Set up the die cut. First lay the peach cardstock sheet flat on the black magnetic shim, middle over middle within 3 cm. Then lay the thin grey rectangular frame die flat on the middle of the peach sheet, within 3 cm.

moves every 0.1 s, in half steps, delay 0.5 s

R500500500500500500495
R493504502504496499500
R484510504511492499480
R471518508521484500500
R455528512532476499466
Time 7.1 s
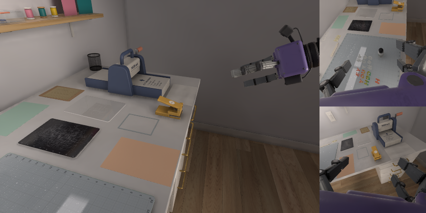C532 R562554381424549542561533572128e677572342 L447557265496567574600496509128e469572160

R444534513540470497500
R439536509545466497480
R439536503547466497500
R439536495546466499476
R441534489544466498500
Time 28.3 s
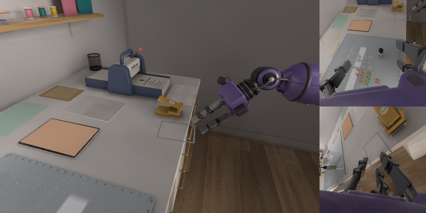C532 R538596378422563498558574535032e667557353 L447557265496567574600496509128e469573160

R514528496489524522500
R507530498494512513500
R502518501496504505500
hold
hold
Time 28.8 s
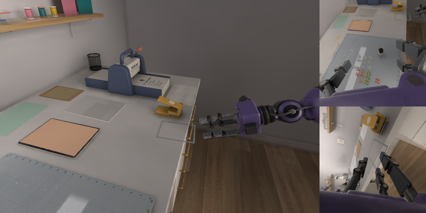C532 R544599376408536516538593505032e677547343 L447557265496567574600496509128e469573160

hold
R496506501502500507500
R493514502504500514500
R491522503508502523500e506588493
R486524504510502528500e502612486
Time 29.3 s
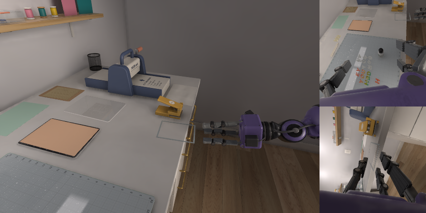C532 R547605375407524528523597493032e678553342 L447557265496567574600496509128e469573160

R480522503508500523500e494606486
R475516507504500516500
R468506509
R466502509501500502500
R474502509
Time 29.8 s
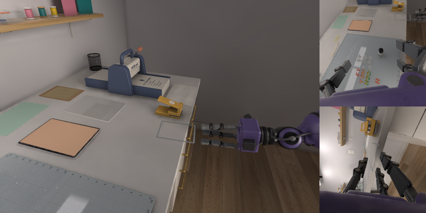C532 R545608376405514529513599496032e679564341 L447557265496567574600496509128e469572160

R484500506
R493500502
R498500501
hold
R500500500500500500468
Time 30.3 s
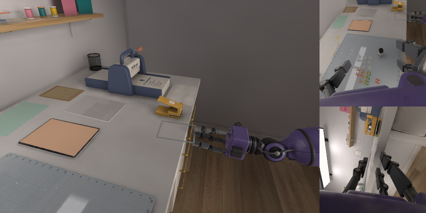C532 R538611378404500529500600500032e675585340 L447557265496567574600496509128e469572160

hold
hold
hold
hold
hold
hold
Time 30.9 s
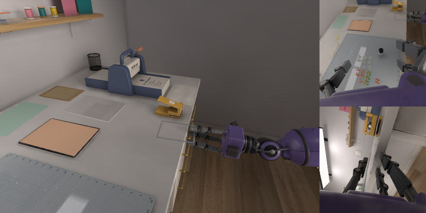C532 R535611378404500529500600500032e673588341 L447557265496567574600496509128e469572160

hold
hold
R498490501
R493480502
R484472506
